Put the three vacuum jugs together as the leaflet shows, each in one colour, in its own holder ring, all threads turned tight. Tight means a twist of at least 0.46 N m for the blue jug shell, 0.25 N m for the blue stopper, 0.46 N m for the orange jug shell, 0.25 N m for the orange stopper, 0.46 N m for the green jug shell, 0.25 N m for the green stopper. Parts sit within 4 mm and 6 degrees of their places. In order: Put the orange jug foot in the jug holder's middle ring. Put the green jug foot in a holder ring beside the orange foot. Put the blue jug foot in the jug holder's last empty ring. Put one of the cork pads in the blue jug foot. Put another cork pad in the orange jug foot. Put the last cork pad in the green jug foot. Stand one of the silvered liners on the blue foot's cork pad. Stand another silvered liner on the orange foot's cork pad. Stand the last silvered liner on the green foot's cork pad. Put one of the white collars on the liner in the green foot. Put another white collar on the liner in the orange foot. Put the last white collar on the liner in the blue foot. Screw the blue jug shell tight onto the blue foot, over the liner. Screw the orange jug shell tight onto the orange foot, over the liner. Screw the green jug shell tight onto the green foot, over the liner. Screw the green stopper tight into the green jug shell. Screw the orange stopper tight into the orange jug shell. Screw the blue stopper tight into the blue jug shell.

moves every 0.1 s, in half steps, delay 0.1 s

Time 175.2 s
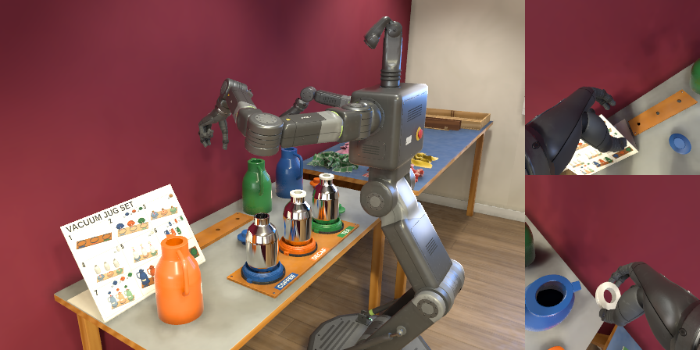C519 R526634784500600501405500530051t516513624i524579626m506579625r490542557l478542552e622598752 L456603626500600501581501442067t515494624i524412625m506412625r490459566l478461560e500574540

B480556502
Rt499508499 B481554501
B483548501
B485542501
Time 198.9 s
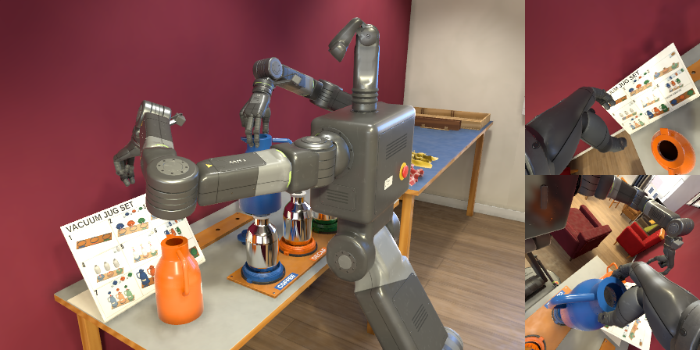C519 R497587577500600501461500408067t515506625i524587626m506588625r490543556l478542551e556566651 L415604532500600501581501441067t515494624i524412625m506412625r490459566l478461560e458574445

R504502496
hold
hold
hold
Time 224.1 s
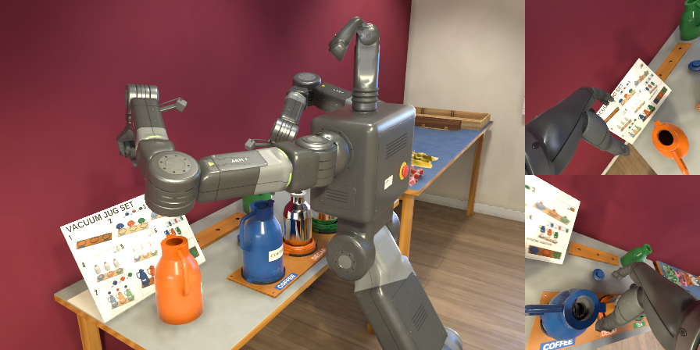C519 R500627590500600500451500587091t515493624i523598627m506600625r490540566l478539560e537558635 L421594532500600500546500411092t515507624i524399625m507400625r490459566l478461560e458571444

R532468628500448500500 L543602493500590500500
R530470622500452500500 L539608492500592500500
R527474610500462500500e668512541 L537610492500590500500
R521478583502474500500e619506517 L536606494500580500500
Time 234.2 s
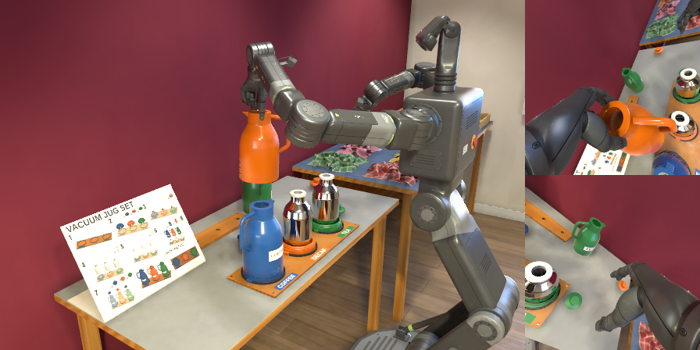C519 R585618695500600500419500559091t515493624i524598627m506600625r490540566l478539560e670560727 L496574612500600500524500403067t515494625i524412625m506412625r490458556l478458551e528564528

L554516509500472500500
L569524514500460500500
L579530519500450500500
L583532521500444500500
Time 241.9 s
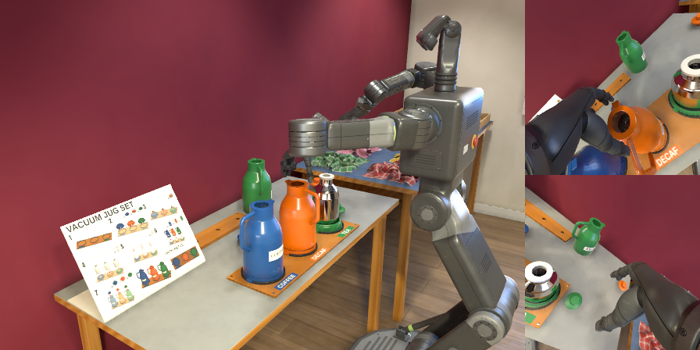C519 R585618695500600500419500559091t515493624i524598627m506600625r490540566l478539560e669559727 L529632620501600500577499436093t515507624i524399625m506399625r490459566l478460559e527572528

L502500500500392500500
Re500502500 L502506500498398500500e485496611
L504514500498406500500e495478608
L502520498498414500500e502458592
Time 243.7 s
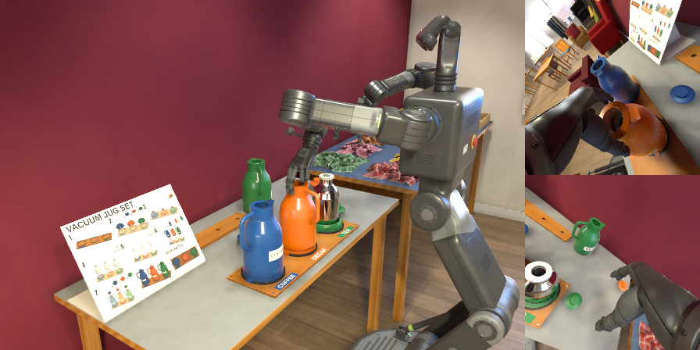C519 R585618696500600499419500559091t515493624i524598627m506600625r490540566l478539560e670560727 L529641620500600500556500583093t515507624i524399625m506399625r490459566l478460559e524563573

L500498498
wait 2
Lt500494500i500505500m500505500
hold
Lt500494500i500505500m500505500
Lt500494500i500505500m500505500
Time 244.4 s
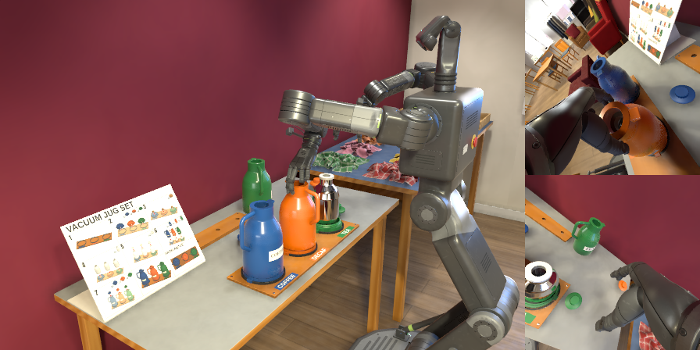C519 R585618696500600499419500559091t515493624i524598627m506600625r490540566l478539560e670560727 L528641620500600500556500583084t515502624i523404625m506403625r490459566l478460559e524563573

Lt500494500i500505500m500505500
Lt500494500i500505500m500505500
Lt500498500i500505500m500505500
Li500505500m500505500
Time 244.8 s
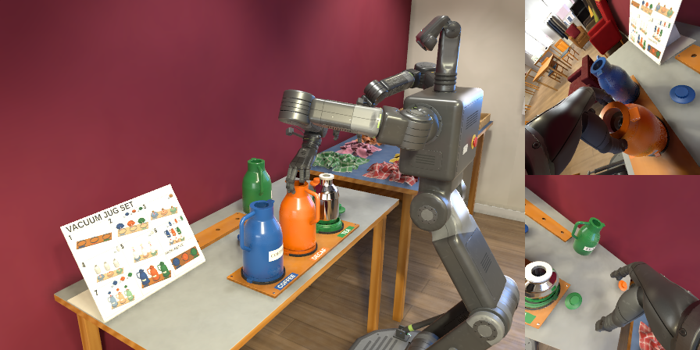C519 R585618696500600499419500559091t515493624i524598627m506600625r490540566l478539560e670560727 L529641620500600500556500583073t515497624i523410625m506409625r490459566l478460559e524563573

Lt500498500i501500500m500501500
Lt500481500i500507500m500507499r500500499l501500499
Lt502463496i499515500m500515498r500500497l501500498
Lt503452490i498523498m499522496l501500497
L500498498500512500500r500500497
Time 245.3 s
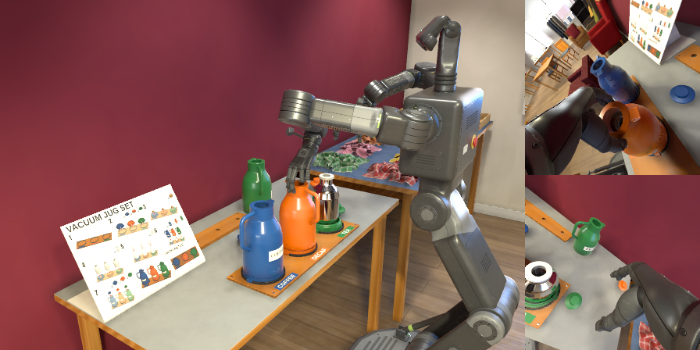C519 R585618696500600499419500559091t515493624i524598627m506600625r490540566l478539560e670560727 L529641620500600500556500583068t515495624i524412625m506412625r490459565l479460558e524563573

L500500496500532500500i498524497m500523495r500500497l500500498
L500502496500558500500l500500498
L500502496500580500500r500500497l500500498e498480466
L500502496500596500500
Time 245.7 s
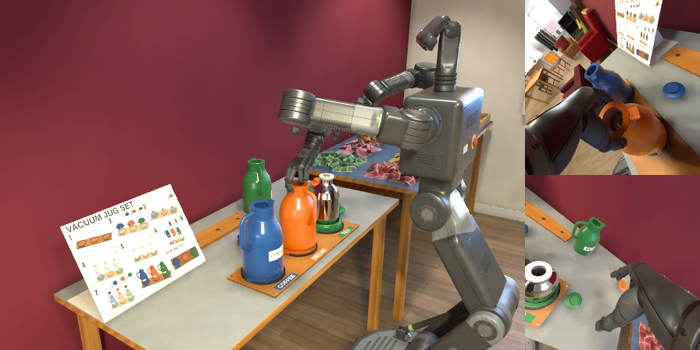C519 R585618696500600499419500559091t515493624i524598627m506600625r490540566l478539560e670560727 L529641620500600500572500570067t516494625i523412625m506412625r490460561l479460555e524562571

L500502498500602500500t503454489r500499497l500499498e498478436
L500502498500602500500
L502502498500604500500e498512400
L502502498500604500500r500499498l500499498e501538380
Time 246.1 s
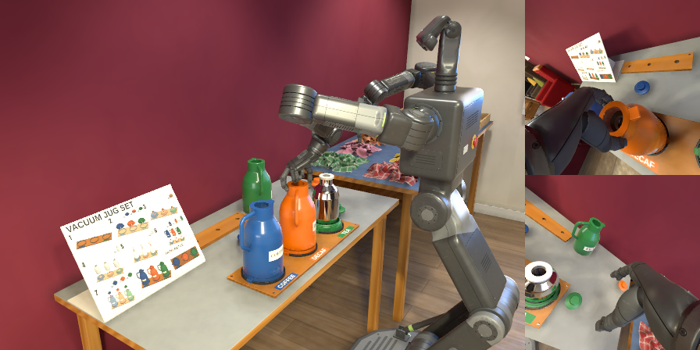C519 R585618695500600499419500559091t515493624i524598627m506600625r490540566l478539560e670560727 L528641620500600500600500507067t516494625i523412625m506412625r490459558l479459553e524557558

L502502498500604500500e510540372
L504502498500604500500e520540379
L504502498500606500500t502454489r499499499
L504502498502598500500
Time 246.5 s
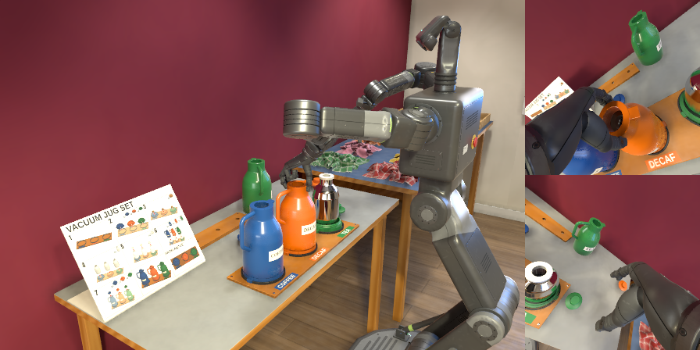C519 R585618695500600499419500559091t515493624i524598627m506600625r490540566l478539560e670560727 L528641620500600499579499439067t516493625i523412625m506412625r490458556l478458551e526564534

L504502498502584498500
L504502496500572498500
L504502498500564498500e504476500
L502502498500560498500e500492504
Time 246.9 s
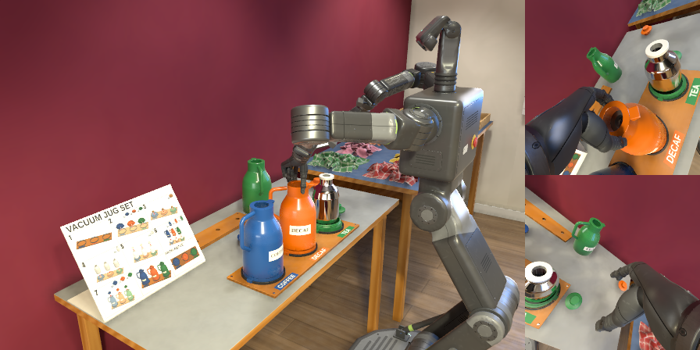C519 R585618695500600500419500559091t515493624i524598627m506600625r490540566l478539560e670560727 L528641620500600499529500404067t516493625i523411625m506411625r490458556l478458551e529564524

L502502498500556500500e498516498
L502502498500556498500e494544500
L504502498500556498500
L504502496500554498500
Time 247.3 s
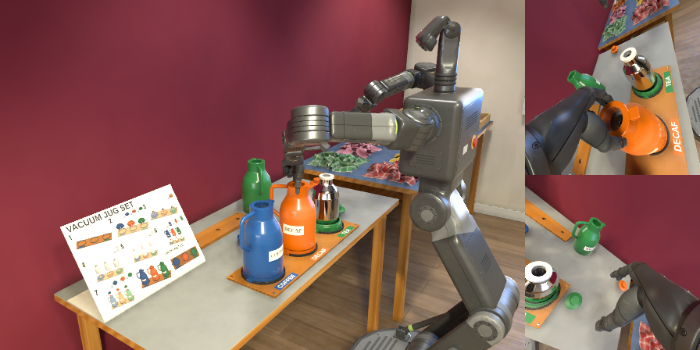C519 R585618695500600499419500559091t515493624i524598627m506600625r490540566l478539560e669560727 L528641620499600500489500401067t515493625i523412625m506411625r490458556l478458551e529566524

L504502498500536498500
L504502498500516498500
hold
hold
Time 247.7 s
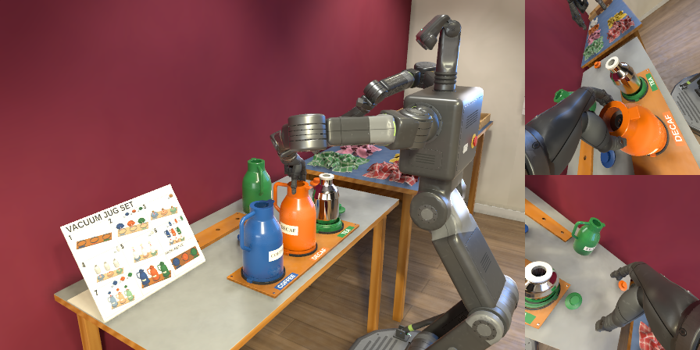C519 R585618695500600500419500559091t515493624i524598627m506600625r490540566l478539560e669559727 L528641620500600500463500407067t515493625i523412625m506411625r490458556l478458551e528570526

L504500496t501461493i499521499m500520497
L502498498t500483499i499509500m500509499
L502498498t500501500i500499500m500500501
L502496498500498500500i500499500m500499500
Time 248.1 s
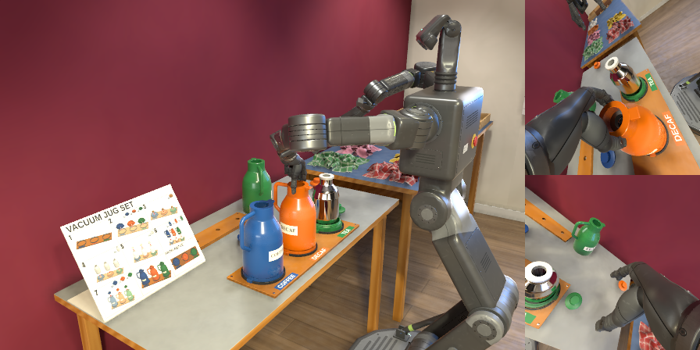C519 R585618695500600500419500559091t515493624i524598627m506600625r490540566l478539560e669559727 L528641620500600500463500407068t514494625i523411625m506411625r490458556l478458551e528570526

L502490498500488500500t501501500i500498500m500499500
L502482498500474500500t501501500i500498500m500499500
L502472498500458500500t501504500i500496500m500497500r500500501
L502464498500448500500t500510499i500491500m501490499r500502503l500501501
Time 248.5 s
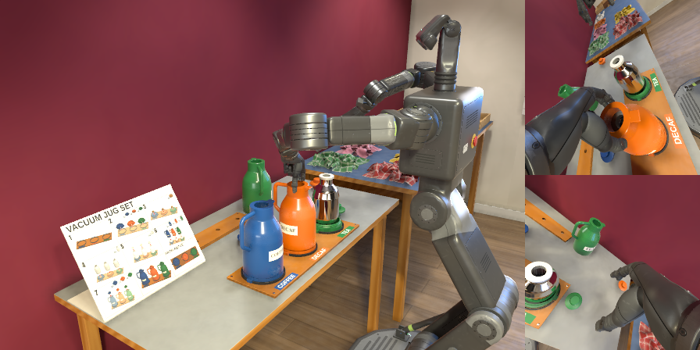C519 R585618695500600500419500559091t515493624i524598627m506600625r490540566l478539560e669559727 L528639620500600500475500403073t515496625i523408625m506408626r490458556l478458551e528569524

L502464498500440500500t500512499i500490500m501486499r500502506l501502505e513484477
L502468500500434500500t500508500i500494500m501492500r500501504l500501504e509498483
L504480500498428500500t500503500i500500501m500499500r500500503l500501503e500520492
L502488502500424500500i500502500m500504500r500500502l501502503e494524506
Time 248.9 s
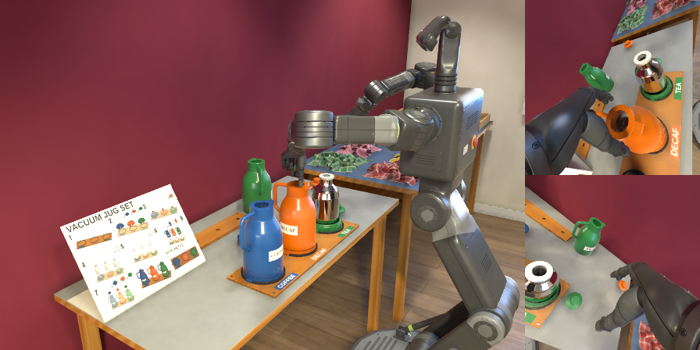C519 R585618695500600500419500559091t515493624i524598627m506600625r490540566l478539560e669560727 L528633619500600500518500402096t515508624i524398625m507396625r490459561l478460555e531566520

L500496502500420500500t500499500i500502500l501501503
L500498502500412502500r500500502
L500496502500402502500i500497498r500500502
L500498502500394502500r500500502l500500502e468488600
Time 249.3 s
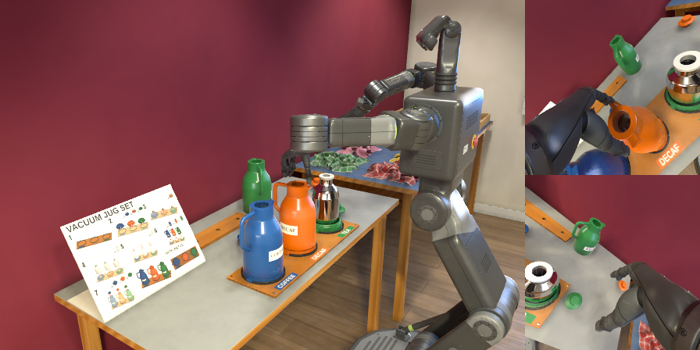C519 R585618695500600500419500559091t515493624i524598627m506600625r490540566l478539560e669560727 L528632619500600500571499429091t515507624i523404627m507400625r490459563l479461558e528569524

L500498502500390502500r500500502
L502502500498388500500i501495498
L502508500498392500500e487496619
L502516500498400500500e497476610
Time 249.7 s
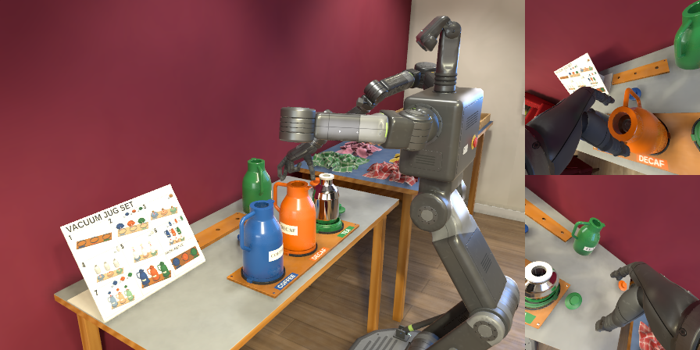C519 R585618695500600500419500559091t515493624i524598627m506600625r490540566l478539560e669560727 L528632620501600501600499499091t515507624i523403627m507400625r490459566l478461560e523568545

L502524498498410500500e506468599
L502526498498416500500e509470581
L500528496498418500500e510488569
L500522498498428500500e509494553
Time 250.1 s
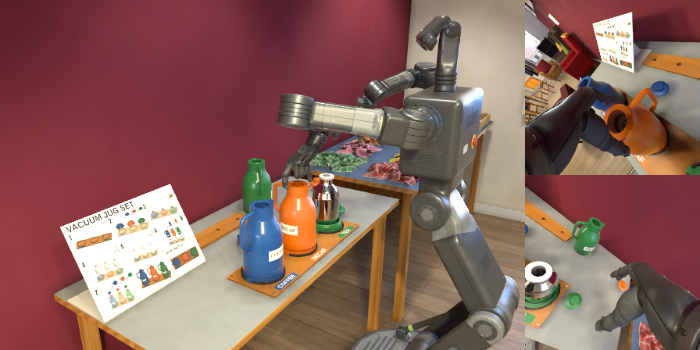C519 R585618696500600499419500559091t515493624i524598627m506600625r490540566l478539560e669560727 L528638620500600501581499559091t515507624i524403627m507400625r490459566l478461560e523564565

L500518498500444500500e508492537
L502510498500466500500e505494520
L502502496500486500500e502496506
hold
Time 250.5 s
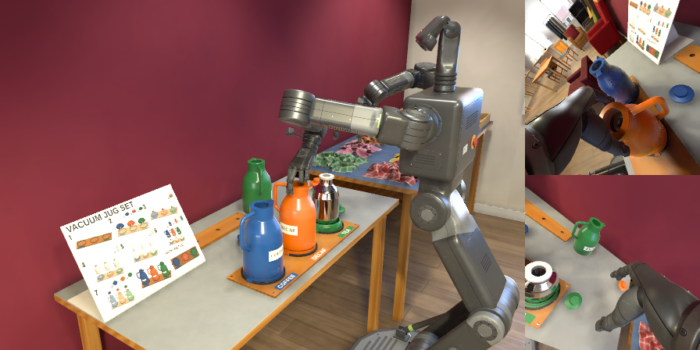C519 R585618696500600499419500559091t515493624i524598627m506600625r490540566l478539560e670560727 L528641620500600500556500583091t515507624i524403627m507400625r490459566l478461560e524562573

L500500498
hold
Lt500495500i500497498m500504500
Lt500494500i500498498m500506500
Lt500494500i500498498
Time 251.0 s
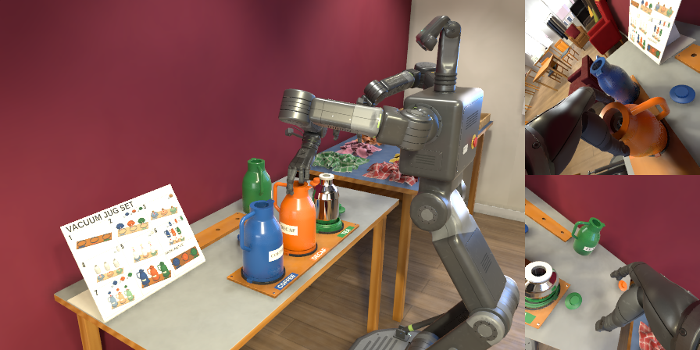C519 R585618696500600499419500559091t515493624i524598627m506600625r490540566l478539560e670560727 L528641620500600500556500583089t515506624i524403627m507400625r490459566l478461560e524562573

Lt500495500i500497498m500506500
Lt500494500i500496498m500505500
Lt500494500m500505500
Lt500499500i501491498m500505500
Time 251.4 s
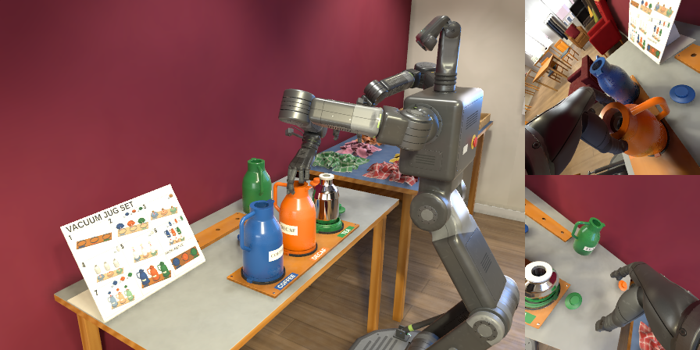C519 R585618695500600499419500559091t515493624i524598627m506600625r490540566l478539560e670560727 L528641620500600500556500583077t515499624i523405627m506408625r490459566l478461560e524562573

Lm500505500
Lm500505500
Lt500487501i500502501m500505500l501499499
Lt501468498i499512503m500512499r500500497l501499498
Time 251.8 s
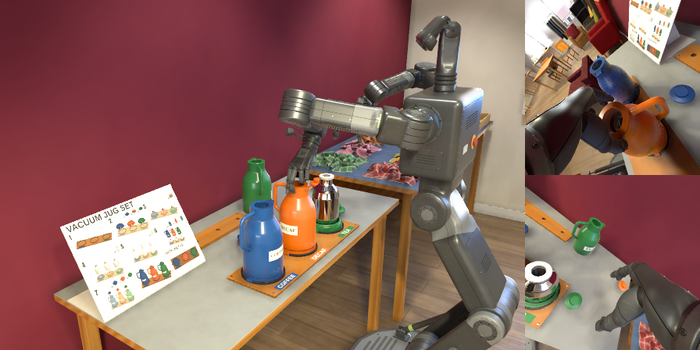C519 R585618696500600499419500559091t515493624i524598627m506600625r490540566l478539560e670560727 L528641620500600500556500583078t515499624i524398626m506412625r490459566l478461560e524562573

Lt503453491i499521503m499520496l501500497
L500498496500506500500t503455490i499519502m499523495r500500497l501500497
L500500496500530500500t502456490m500525494r500500497
L500502496500558500500l501500498
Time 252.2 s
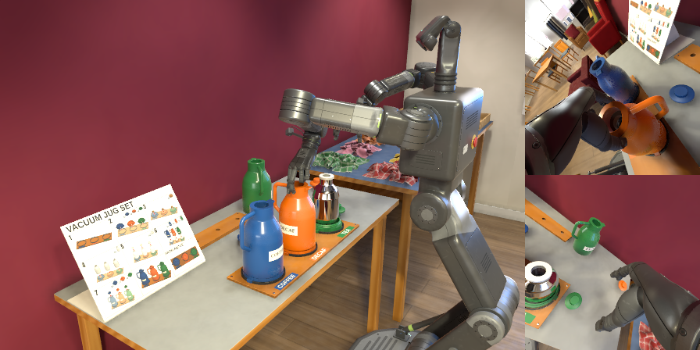C519 R585618696500600499419500559091t515493624i524598627m506600625r490540566l478539560e670560727 L528641620500600500557500582070t516494625i524406628m506412625r490460563l479461557e524562573

L502502498500586500500t501454489i499514501m500523495r500500497l500500498
L502502498500602500500m500522495l500500498e497478448
L502502498500612500500
L502502498500616500500r500499497l500499498
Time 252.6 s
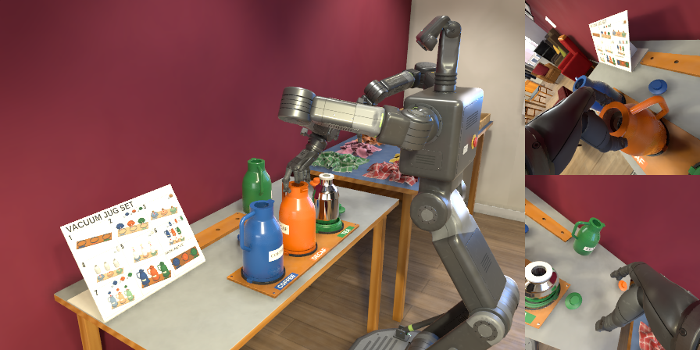C519 R585618695500600499419500559091t515493624i524598627m506600625r490540566l478539560e670560727 L528641620500600500591500541070t516495625i523407628m506413625r490460560l479461554e524559566

L504502498500616500500e499524382
L502502496500616500500e507540362
L502502496500616500500r500499499l500499499
L502504496500610500500
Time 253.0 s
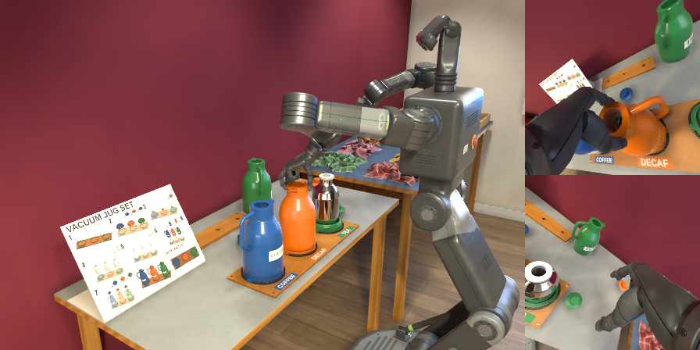C519 R585618695500600499419500559091t515493624i524598627m506600625r490540566l478539560e670560727 L528641620500600500592499462070t516495625i523407628m506413625r490459557l479460552e524562543

L504504496500600500500e525496423
L504504496500590498500r500499499l500499499
L502504498500578498500
L502504498500564498500e508464500
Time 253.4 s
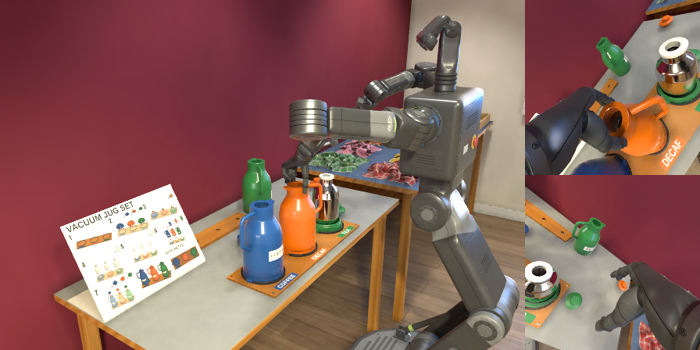C519 R585618695500600499419500559091t515493624i524598627m506600625r490540566l478539560e670560727 L528641620500600499544499410070t516494625i523407628m506413625r490458557l478459551e529561527

L502504496500552500500
L500502496500548500500e500490508
L500502498500548500500e494524498
L500504498500554498500e490554493
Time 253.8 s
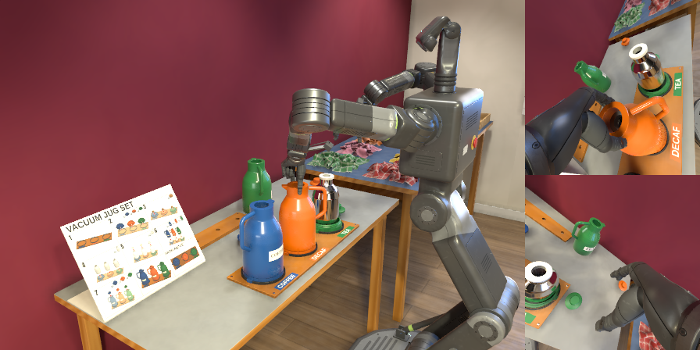C519 R585618695500600500419500559091t515493624i524598627m506600625r490540566l478539560e670560727 L528641620499600500506500400070t515494625i523407628m506413625r490457556l478458551e530556527

L502504498500562498500e491566491
L502502498500568500500e488572505
L502502498500576500500e485566521
L502504498498592498500
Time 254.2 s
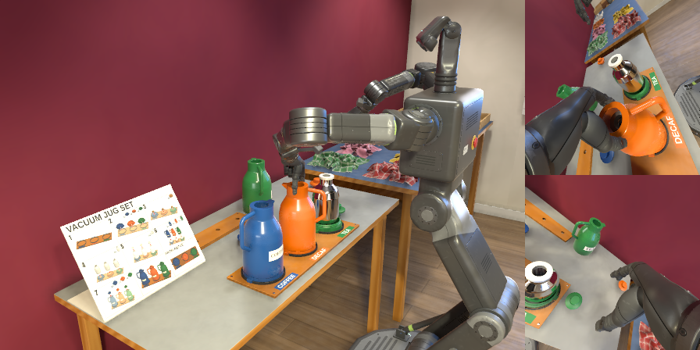C519 R585618695500600500419500559091t515493624i524598627m506600625r490540566l478539560e669560727 L528641620499600500464500407070t515495625i523407628m506413625r490457556l478458551e528568526

L502504498498608498500
L502502498500614498500
L502502498500616500500e480512603
L502504498498616500500
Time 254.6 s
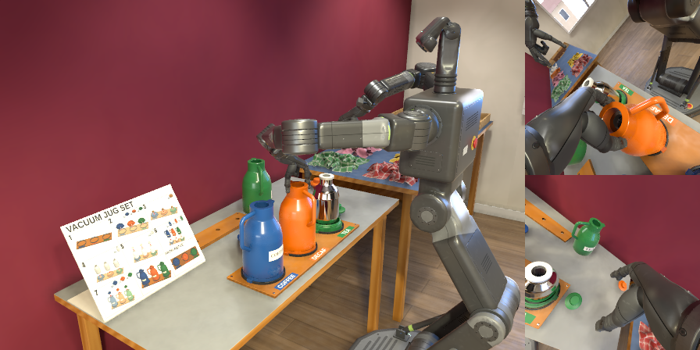C519 R585618695500600500419500559091t515493624i524598627m506600625r490540566l478539560e670560727 L528642620500600500412500452070t515495625i523407628m506413625r490457556l478458551e523575539

L502502498498614500500e494498602
L502502498498614500500e500486598
L502502498498604500500
L502502498498580500500t499454489i499513501
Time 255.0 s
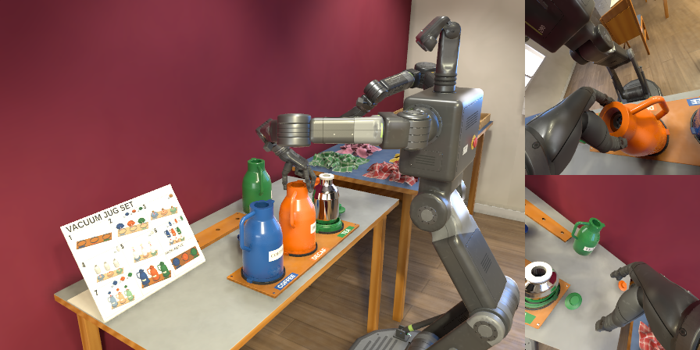C519 R585618695500600500419500559091t515493624i524598627m506600625r490540566l478539560e669560727 L528642620500600501405500531070t517495625i523407628m506413625r490457556l478458551e521575559

L500502496498554500500e504496538
L500502494500530500500t491454489i501513501
L498502494t488454489m502519496
hold
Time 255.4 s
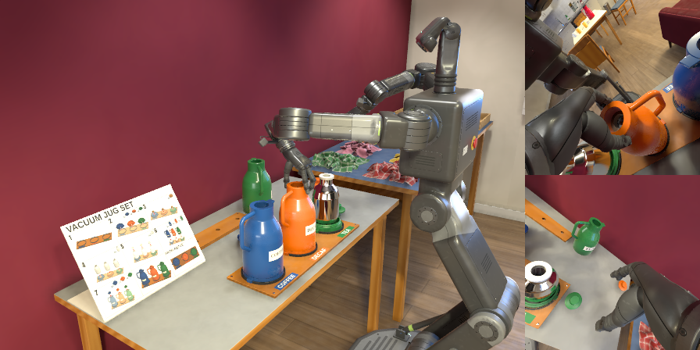C519 R585618696500600499419500559091t515493624i524598627m506600625r490540566l478539560e670561727 L529642620500600501424500565069t524495625i521407628m504415625r490457556l478458551e522573567

Lt486454489i503513501
Lt488460493i501511502m502517497
Lt494483499i501504501m501507499
Lt502500500i499499500m500501500
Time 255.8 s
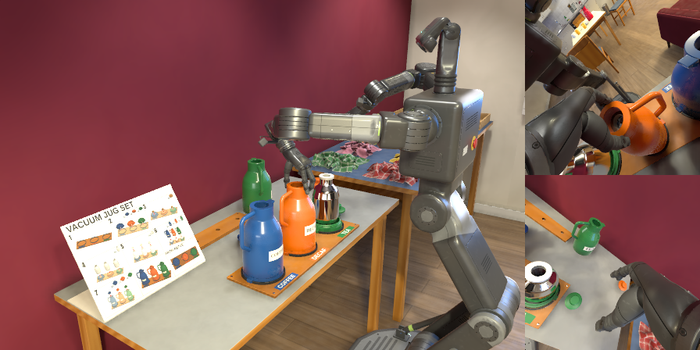C519 R585618696500600499419500559091t515493624i524598627m506600625r490540566l478539560e670560727 L528642620500600501424500565069t521495625i522407628m504414625r490457556l478458551e522573567

Lt502501500i499498500m500499500
Lt501502500m500499500
Lt500501500i500499500m500498500
Lt500504500i500498500m500496500
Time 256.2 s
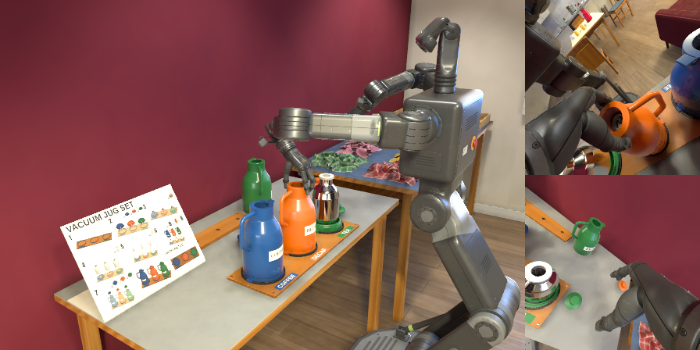C519 R585618696500600499419500559091t515493624i524598627m506600625r490540566l478539560e670560727 L528642620500600500425500566074t523498624i521406627m504412625r490457556l478458551e522574567

Lt496511500i502494499m501486500r500502503l500501501
Lt495510500i502492498m502488500r500502506l501502505
Lt494505500i502492498m502493500r500501505l500502504
Lt496500500r500500503l501501506
